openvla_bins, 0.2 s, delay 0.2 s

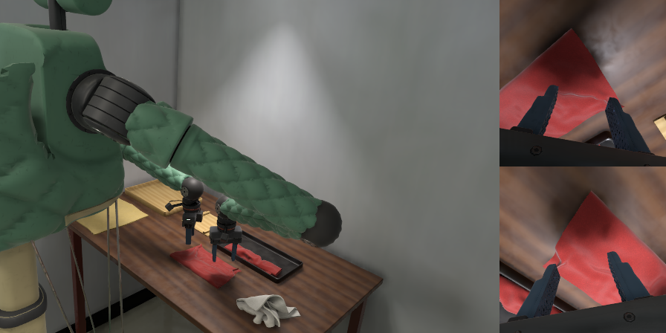R -95 334 1574, -9 93 35, -97 -1 -23, 59. L -235 277 1688, -9 93 35, 4 -35 94, 58. Base. Camera 957, 9 -93 -35

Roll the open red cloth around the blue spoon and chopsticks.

123 130 125 130 107 120 153 125 131 123 126 150 136 152 128 128 128
